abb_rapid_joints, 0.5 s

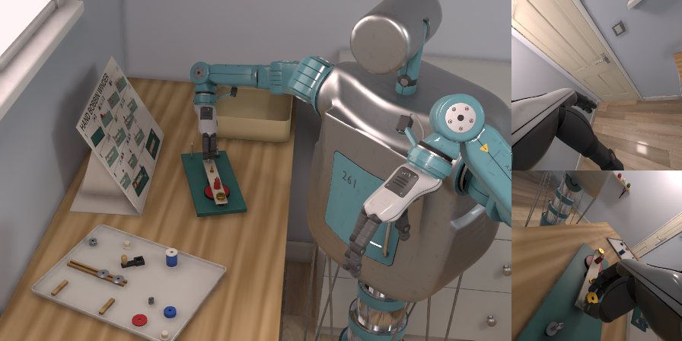R joints -47 46 61 56 101 -96 -123, 42 -643 67, 1 0 -100, 62 79 1, 17, tips 14 30 124, 24 62 125, 6 61 126. L joints 107 56 -52 116 84 -111 54, 426 267 504, 0 0 -100, -100 0 0, 96, tips 15 12 123, 21 -106 124, 4 -106 125. Torso joints 344. Base. Camera 1133 766 1188, -56 -62 -55, -76 65 5
T_ROB_R: MoveAbsJ [-46.9,46.3,60.9,56.1,101.3,-96.2,-122.8], vmax, fine, tool0;
T_ROB_R: g_MoveTo 16.7;
T_ROB_R: Set_thumb [14.3,29.8,124.4];
T_ROB_R: Set_index [23.9,61.9,125.0];
T_ROB_R: Set_middle [5.8,61.1,125.6];
T_ROB_L: MoveAbsJ [106.5,55.6,-51.5,115.7,83.6,-110.7,54.1], vmax, fine, tool0;
T_ROB_L: g_MoveTo 96.0;
T_ROB_L: Set_thumb [15.2,12.0,123.1];
T_ROB_L: Set_index [21.2,-105.7,124.2];
T_ROB_L: Set_middle [4.1,-106.2,125.3];
Set_torso [343.5];
Set_base [0.0,0.0,0.0];

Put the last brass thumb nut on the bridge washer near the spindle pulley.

T_ROB_R: MoveAbsJ [-45.6,45.9,59.5,55.5,100.5,-95.0,-123.7], vmax, fine, tool0;
T_ROB_R: g_MoveTo 1.2;
T_ROB_R: Set_thumb [16.5,47.5,119.1];
T_ROB_R: Set_index [22.8,53.0,122.3];
T_ROB_R: Set_middle [5.6,52.2,121.6];
